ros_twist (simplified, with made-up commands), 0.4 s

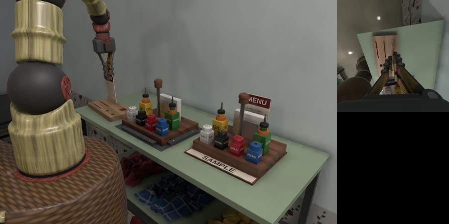R 591 358 157, 6 -2 -100, 94 -33 6, 2. Base. Camera -282 -547 460, 78 50 -37, 54 -84 1

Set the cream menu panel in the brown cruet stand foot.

twist: {linear: {x: -0.001, y: 0.000, z: 0.014}, angular: {x: 0.00, y: 0.00, z: 0.00}}
gripper: {position: 0.000}
cmd_vel: {linear: {x: 0.000, y: 0.000}, angular: {z: 0.000}}
